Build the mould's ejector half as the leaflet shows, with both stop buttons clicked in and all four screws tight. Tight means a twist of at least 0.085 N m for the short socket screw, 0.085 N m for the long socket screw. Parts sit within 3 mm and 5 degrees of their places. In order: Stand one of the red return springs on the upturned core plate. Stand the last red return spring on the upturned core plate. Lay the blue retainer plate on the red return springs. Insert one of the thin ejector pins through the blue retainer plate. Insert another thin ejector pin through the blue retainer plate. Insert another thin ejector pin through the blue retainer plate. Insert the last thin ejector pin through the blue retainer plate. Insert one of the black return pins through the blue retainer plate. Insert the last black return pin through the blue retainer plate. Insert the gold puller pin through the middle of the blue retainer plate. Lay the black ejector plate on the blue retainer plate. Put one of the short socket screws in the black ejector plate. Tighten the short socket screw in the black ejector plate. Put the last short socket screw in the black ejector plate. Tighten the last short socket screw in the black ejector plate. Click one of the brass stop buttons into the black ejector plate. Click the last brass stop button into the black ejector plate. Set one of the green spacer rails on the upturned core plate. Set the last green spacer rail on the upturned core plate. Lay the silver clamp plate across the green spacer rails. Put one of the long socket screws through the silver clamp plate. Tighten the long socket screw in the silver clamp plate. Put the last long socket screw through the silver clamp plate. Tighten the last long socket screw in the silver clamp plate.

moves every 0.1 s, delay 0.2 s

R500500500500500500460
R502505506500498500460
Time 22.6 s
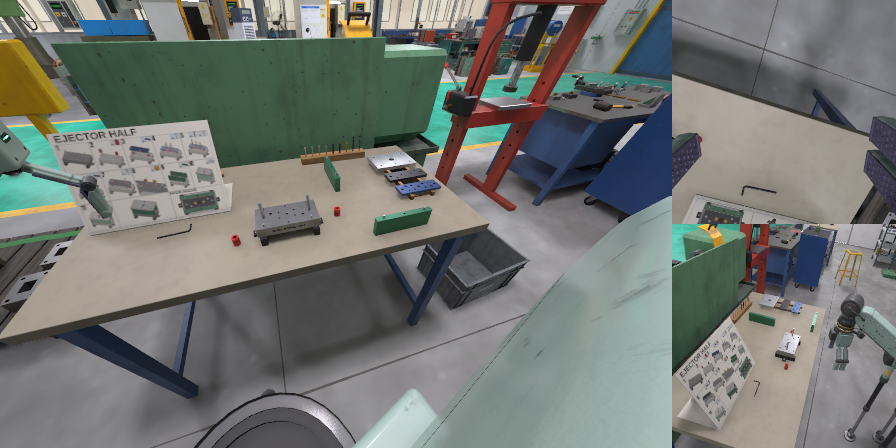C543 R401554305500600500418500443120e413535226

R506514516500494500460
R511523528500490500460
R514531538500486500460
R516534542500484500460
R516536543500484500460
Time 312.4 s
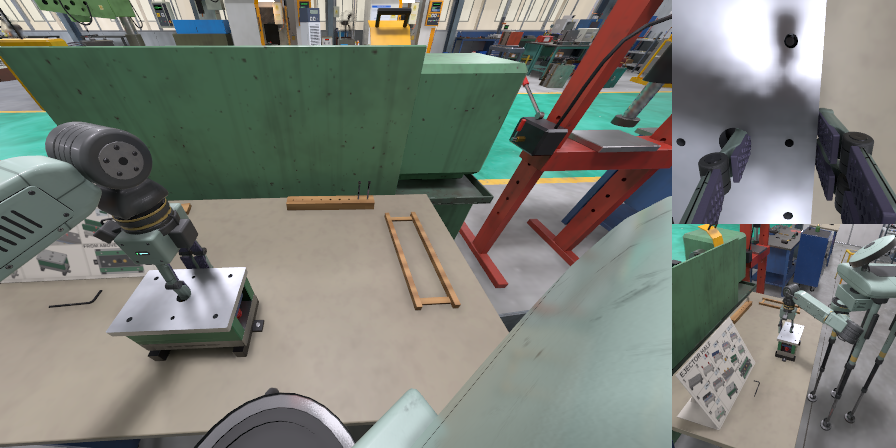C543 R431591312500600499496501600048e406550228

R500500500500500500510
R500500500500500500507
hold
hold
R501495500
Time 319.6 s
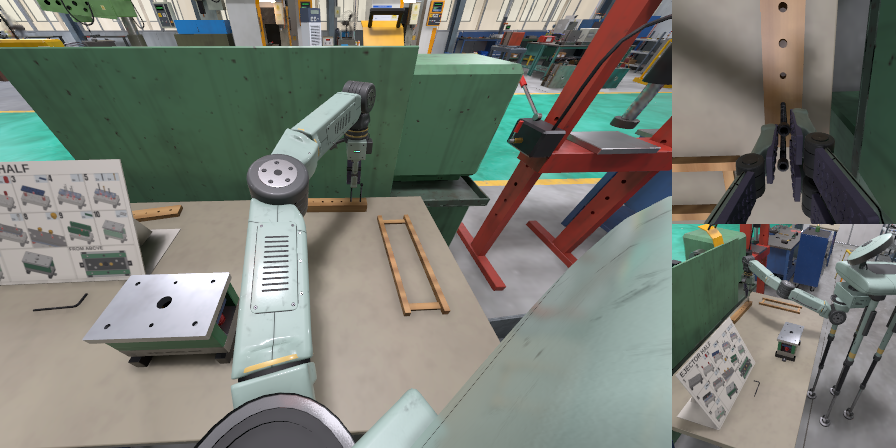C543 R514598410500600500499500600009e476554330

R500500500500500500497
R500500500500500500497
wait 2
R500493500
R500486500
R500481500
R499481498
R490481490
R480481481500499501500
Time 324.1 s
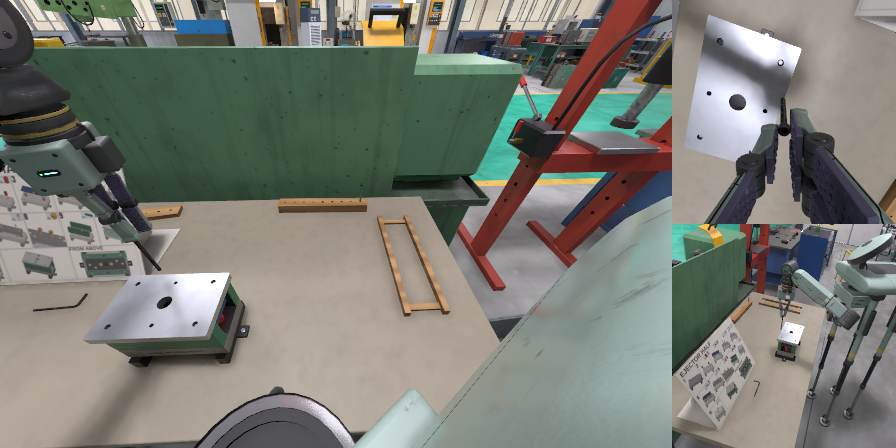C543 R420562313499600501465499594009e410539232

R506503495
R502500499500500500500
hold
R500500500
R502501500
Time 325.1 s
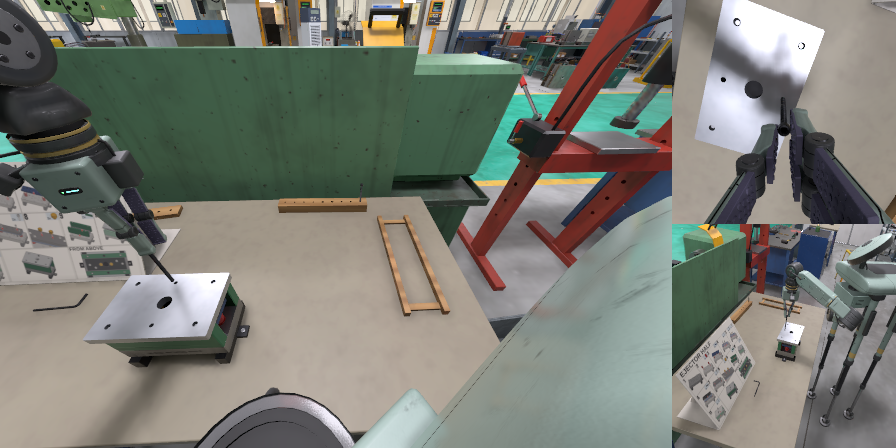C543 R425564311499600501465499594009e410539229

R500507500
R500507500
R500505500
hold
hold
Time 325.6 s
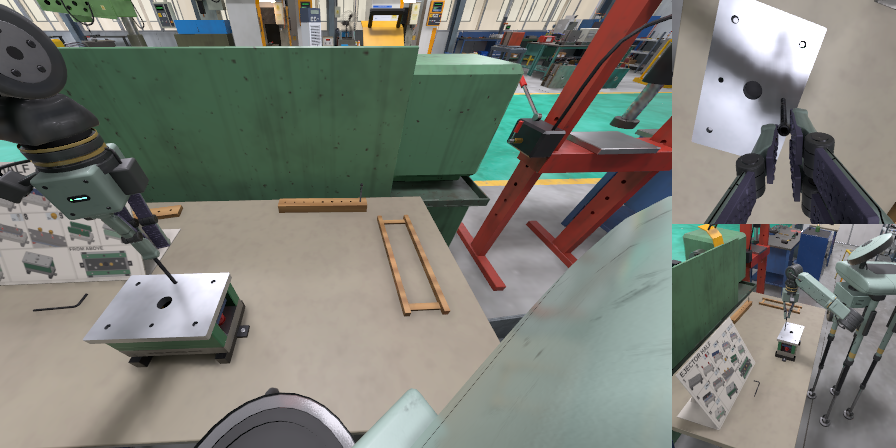C543 R425567311499600501465499594009e409541229

hold
R500506500
R500513500
R500519500
R500521500
R500523500e494515497
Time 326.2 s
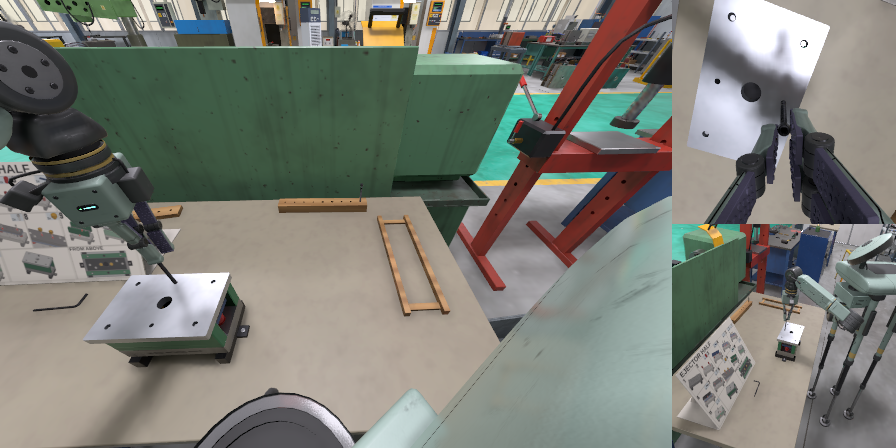C543 R425571311499600501465499594009e409543228

R500523500
R500523501
R500522500
R500518500
R500513500
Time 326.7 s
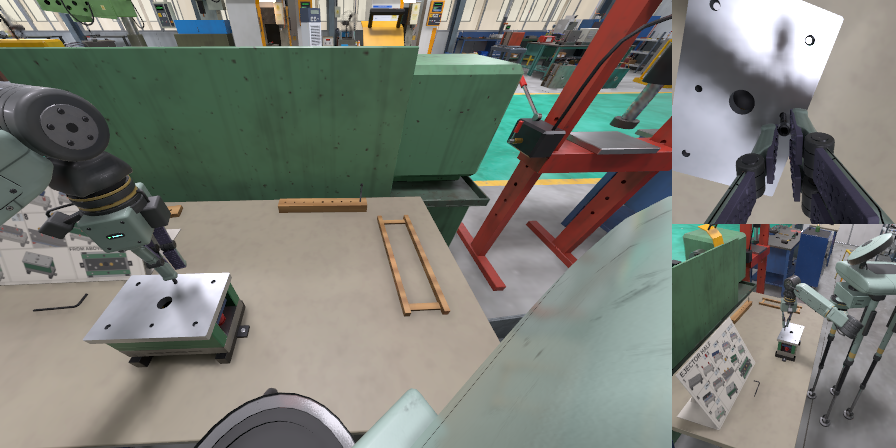C543 R425583311499600501465499594009e406549226

hold
R500502499501504499500e501501498
R500500499501524499500e503496496
R500500498500545500500e503495495
R500500498500556500500e500501498
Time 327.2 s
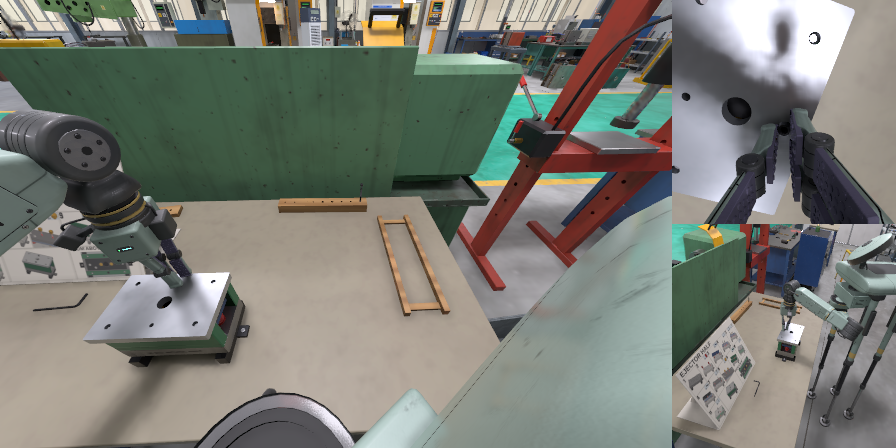C543 R425587310500600501478499597009e406550225

R499500497500558500500e500502498
R498500498500558500500e502497496
R498500498500558500500e501499497
R497500498500559500500e500501499
R497500499500558500500e501498498
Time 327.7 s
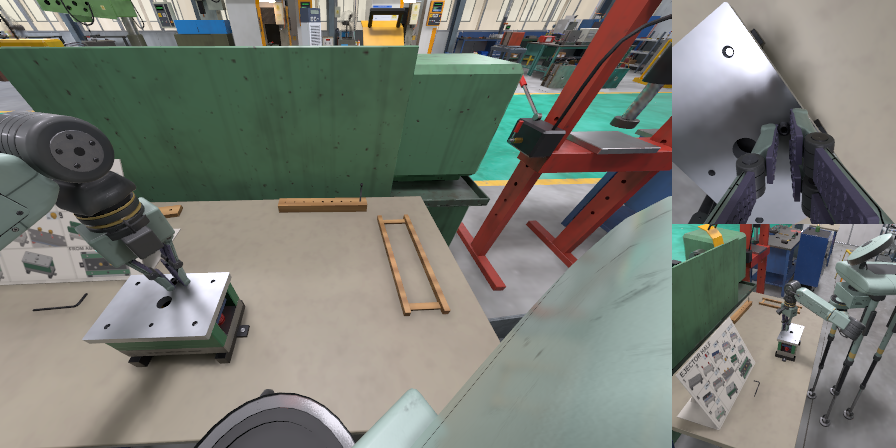C543 R425587309501600500572499570009e407550223

R497500500501558500500e500500499
R497500500501559500500e500500500
R497500501500559500500e501496500
R497500501500559501500e500499502
R497500502500558500500e499501503
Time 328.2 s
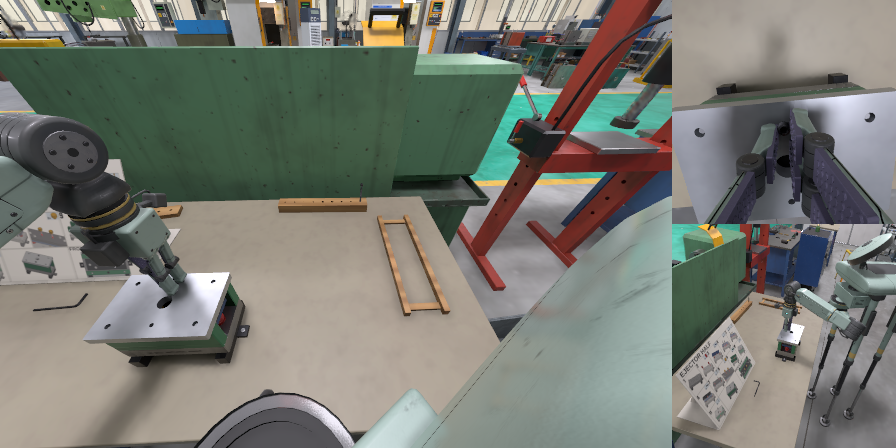C543 R423587309501600500596499473009e407549223

R497500502500558500500e500499503
R498500503500559500500e499501504
R498500503500558500500e500498503
R499500503500558500500e499501503
R500500504501558500500e499500503
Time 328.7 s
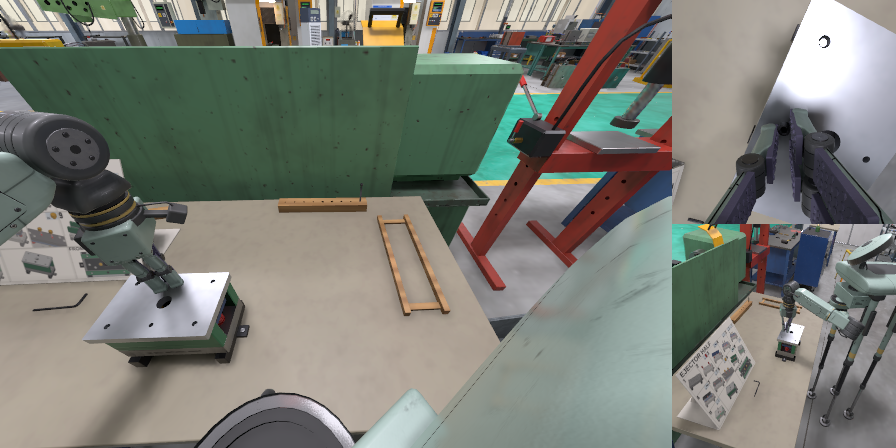C543 R422587310500600499525499403009e407549225

R500500503501558500500e500499502
R501500503500554501500e500498502
R500500502500534501500
R500500501500514500500
hold
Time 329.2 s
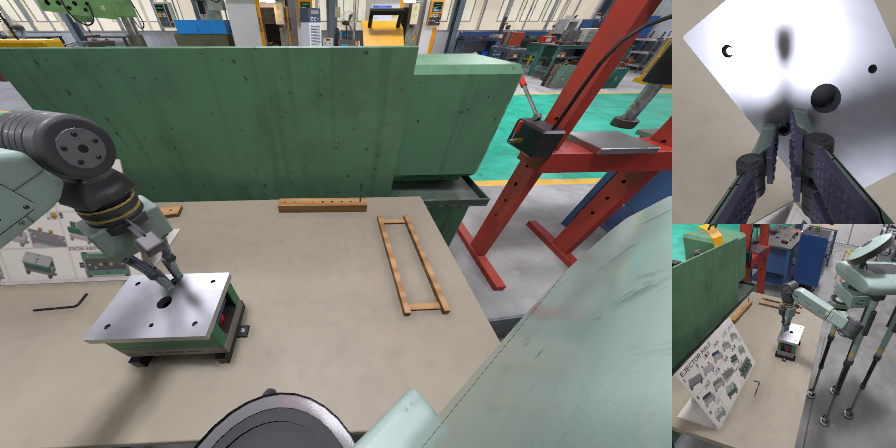C543 R423587311499600499438499422009e406550226

hold
R499500501500499500506
R499500500500494500500
R499500499500475500500
R499500497500455500500
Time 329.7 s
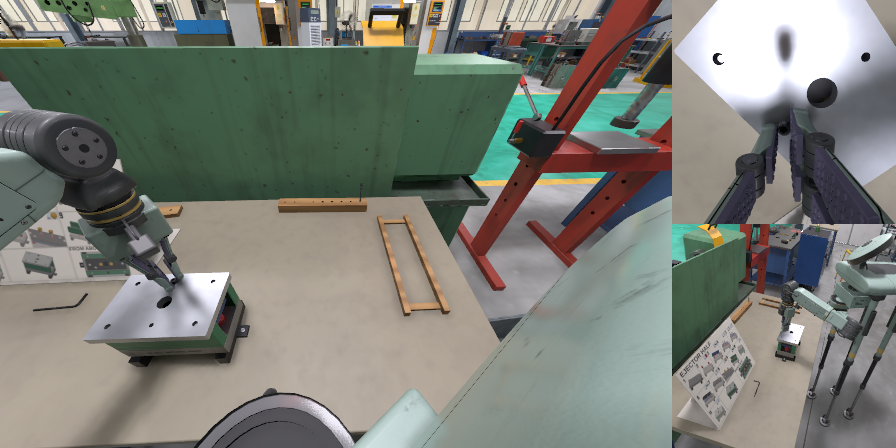C543 R422587311499600499438499422014e406550226

R499499497501444500500e515473487
R499499496501441500500e512480489
R500500496500442500500e506491493
R501500497500442500500e501500496
R502500497500442500500e499504497
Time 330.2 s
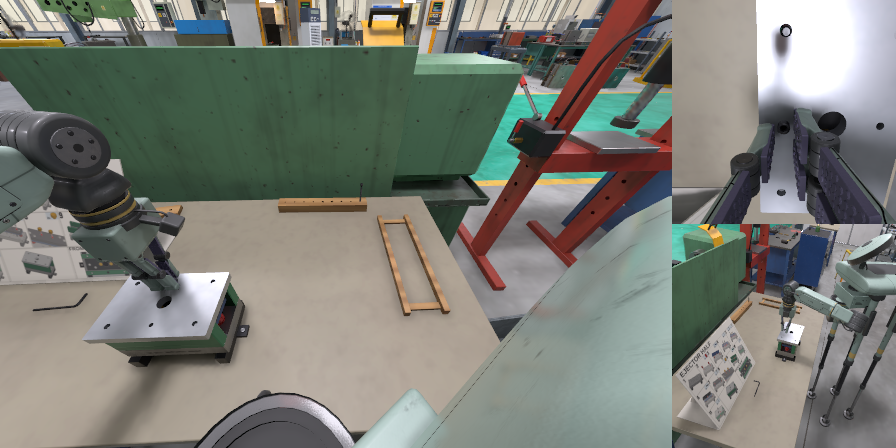C543 R422587310500600499526499404015e411541222

R503500497500441500500e500502497
R503500498500441500500e501499497
R503500499500441500500e499502498
R503500500500441500500e499502499
R503500500500441500500e501499499
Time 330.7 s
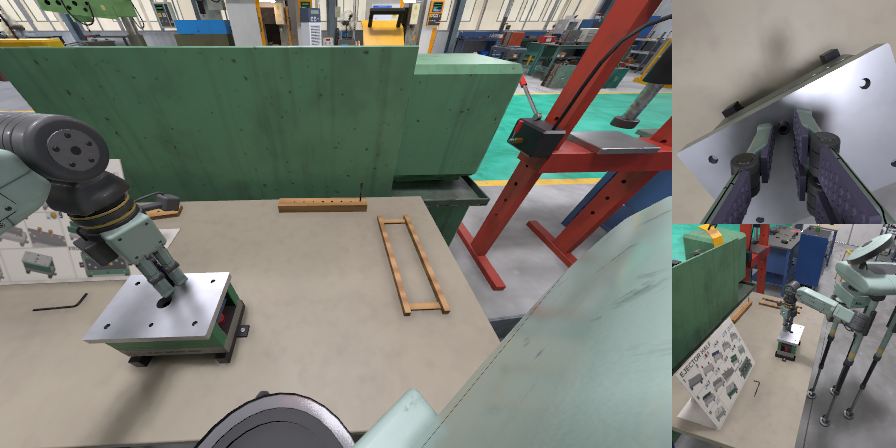C543 R423587308500600500597499475015e411541220

R503500501500441501500e500499501
R503499501500440501500e499501502
R503500502500440500500e500498502
R502500502500441500500e500498502
R502500503500441500500e498501504
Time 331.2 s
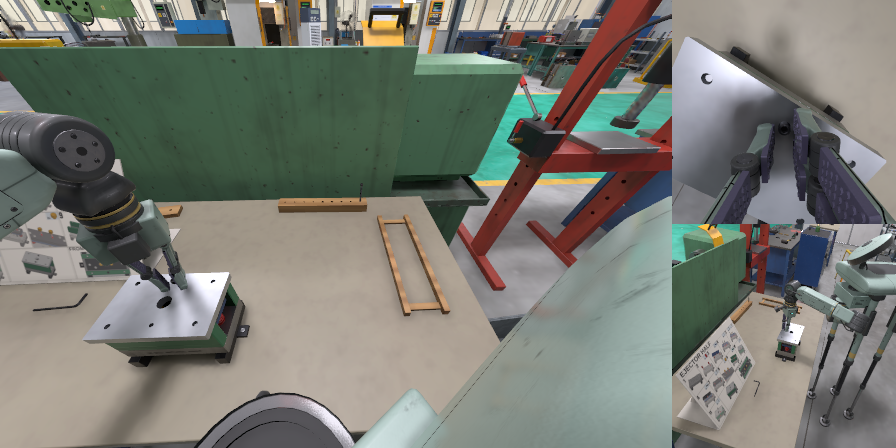C543 R425587309500600500569500572015e411541221

R501500503500440500500e499500504
R500500503500441500500e500499503
R500500503500445500500e498503504
R500500502500466500500e496506504
R499500501500486500500
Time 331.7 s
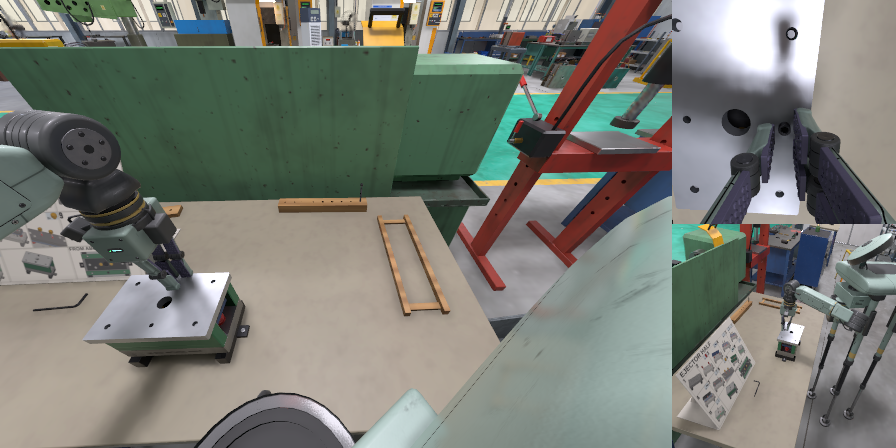C543 R425587310500600500472500596015e411541223

hold
R500500500
R500500500500501500493
hold
R500500500500504500500
R501500499500523500500
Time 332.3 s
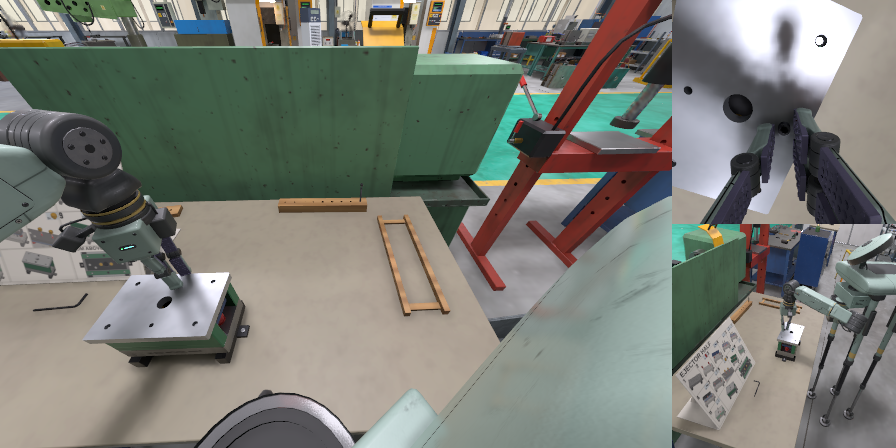C543 R425587311500600500461500592013e410542223

R501500498500545500497
R500500497500557500500e490523504
R500500496500560500500e494515501
R499500497500559500500e500502497
R498500497499558500500e502497496
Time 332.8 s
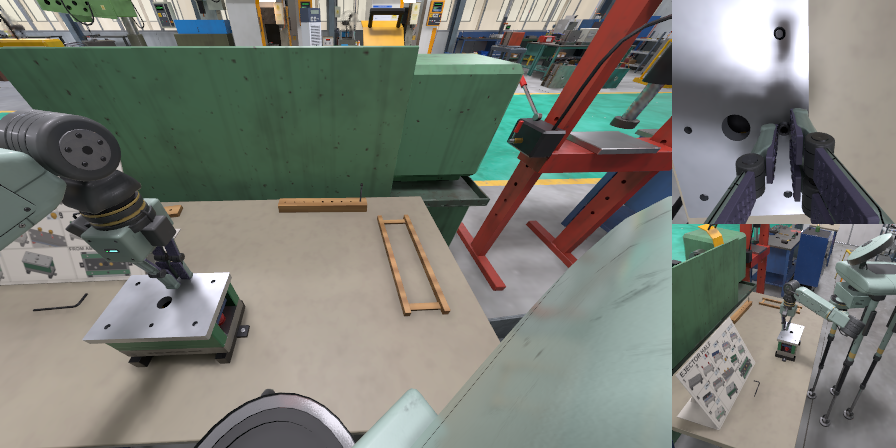C543 R425587310500600500523500597009e407550224

R498500497499559500500e501500497
R497500498500559500500e501500497
R497500498500558500500e502497496
R497500499500559500500e499502499
R496500500499559500500e499501500
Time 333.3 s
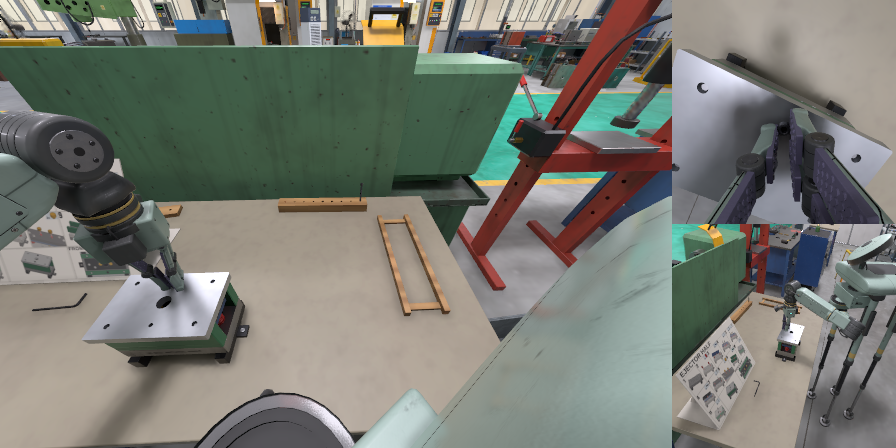C543 R424587308500600501596500527009e407549222

R497500500499558500500e501498500
R497500501500559500500e500500501
R497500502500559500500e500499501
R498501502500559500500e500499502
R498501502500558501500e499501503
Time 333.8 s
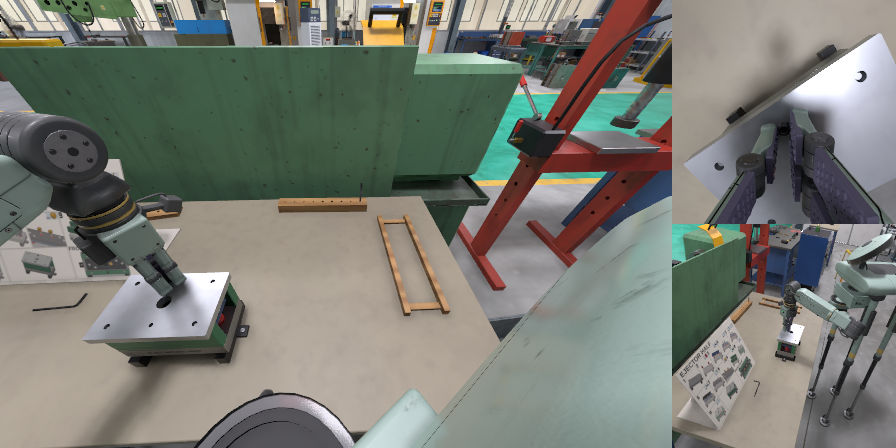C543 R423587309500600500571500429009e407550223

R499501503500559501500e499500503
R499501503500559500500e498503505
R500501503500559500500e499501504
R500501503500554500500e500498503
R500501502500535500500
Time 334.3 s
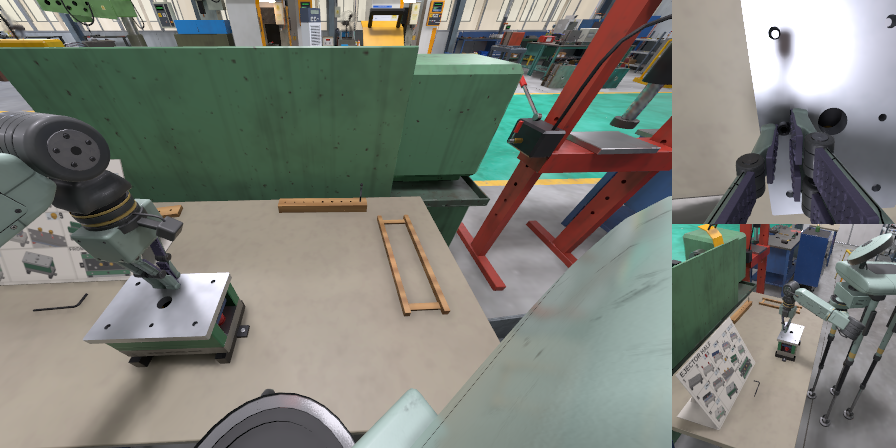C543 R422587310501600500472500404009e406550225

R500501501500514500506
hold
R499501500500495501500e502496497
R499500499500476501500
R499499497500455500500
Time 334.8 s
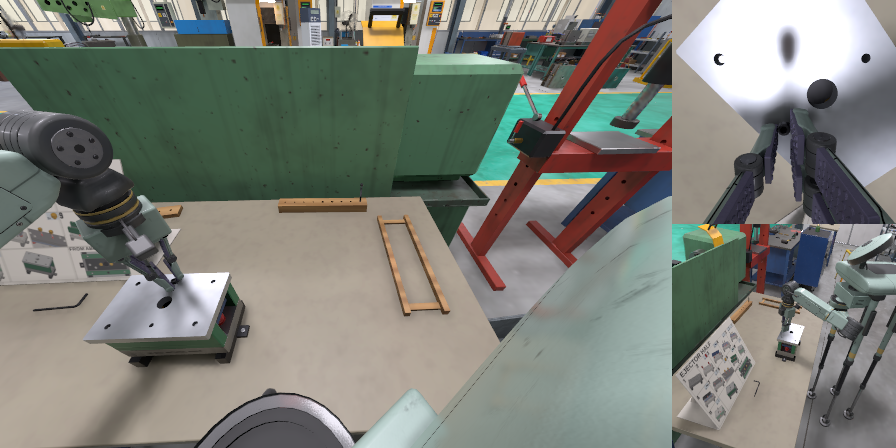C543 R423587311501600500436500423014e406550225

R499499497501444500500
R500500497501442500500e509485491
R501500497500442500500e505493494
R501500497500441500500e503496496
R501500497500441500500e501500497
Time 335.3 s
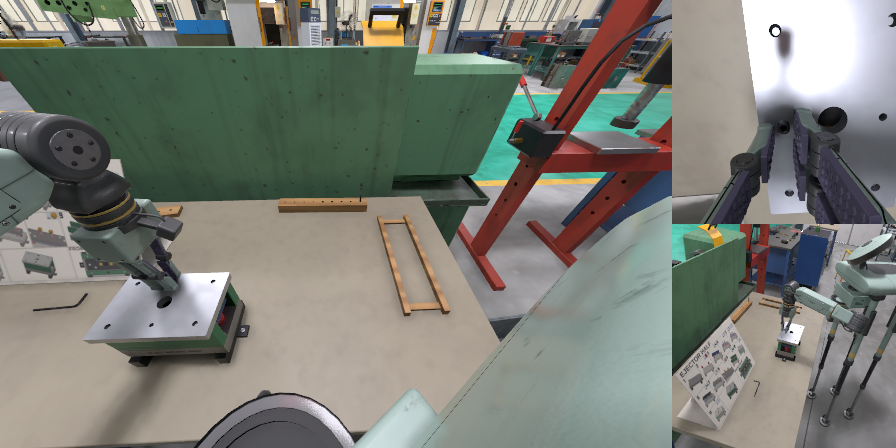C543 R422587310500600500516500401015e411541221

R502500497500440500500e499503498
R502500498500441500500e500501498
R503500499500441500500e500499499
R503500499500441500500e499501500
R503500500500441500500e500500500
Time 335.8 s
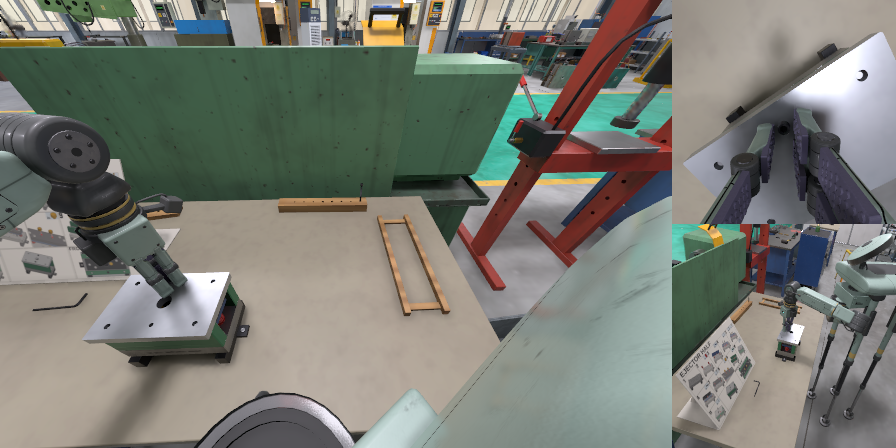C543 R423587308499600500594500465015e412541220

R503500501500440500500e501498501
R503500502500442500500e499501502
R503500502500442500500e498501503
R502500502500440500500e500498502
R502500502500441500500e500499502
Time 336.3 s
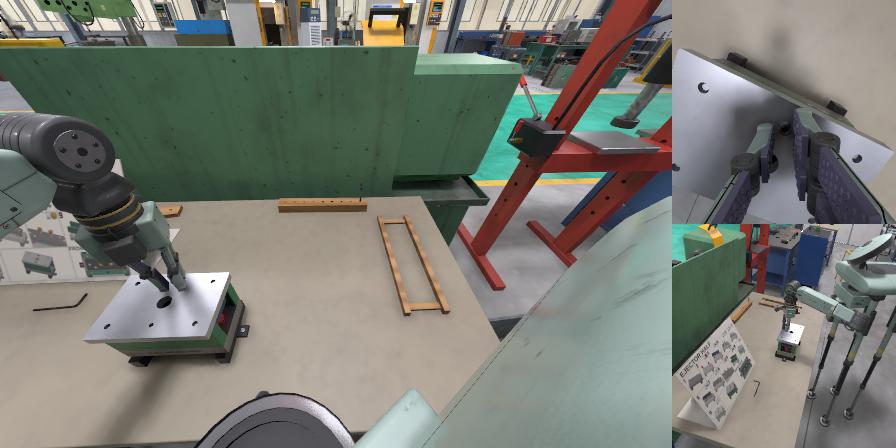C543 R425587309500600500576500565015e411541221

R501500503500442500500e498502503
R500500504500441500500e499500503
R500500503500445500500e498501503
R500500502500465500500
hold
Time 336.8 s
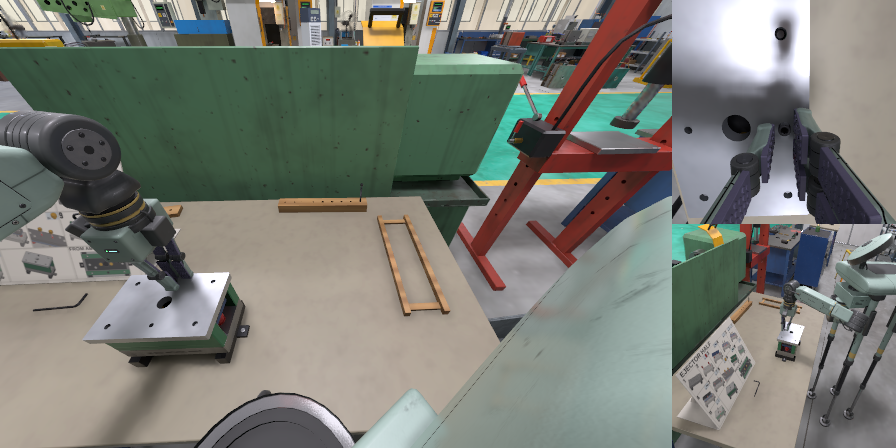C543 R425587310500600500481500598015e411541223

hold
hold
R500500500501500500493
R500500500500504500500
R500500499500524500500e492516503
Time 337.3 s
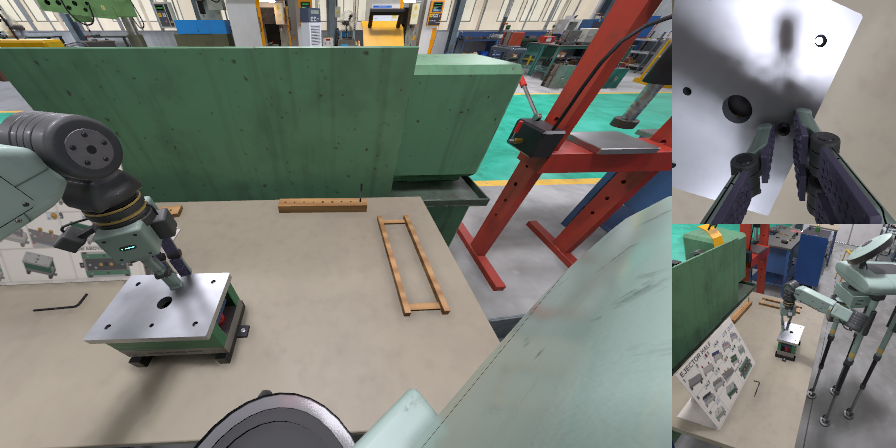C543 R425587311500600500461500592014e411541223

R501500498500545500497
R500500497500556500500
R500500496500559500497e494515502
R499500497500560500500e500502497
R498500497500559500500e502498496
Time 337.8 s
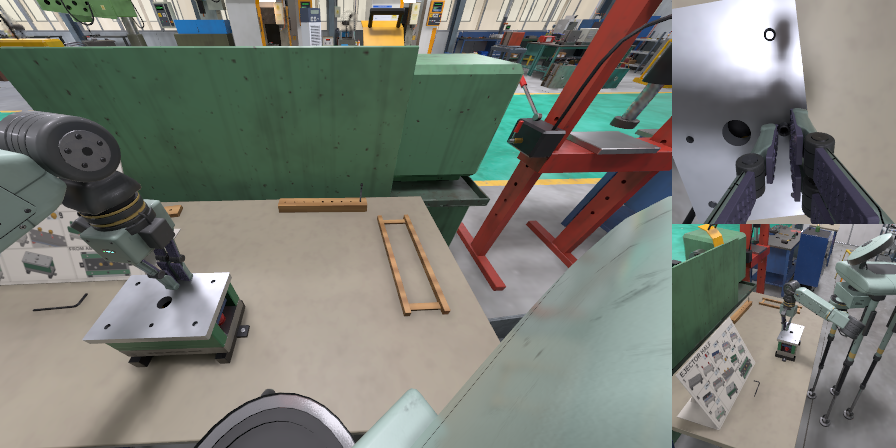C543 R425587309500600500533500594009e407550224

R498500497500560500500e501500497
R497500497500559500500e501500498
R497500498500558500500e500501499
R497500499500558500500e500501499
R497500499500558500500e502497499
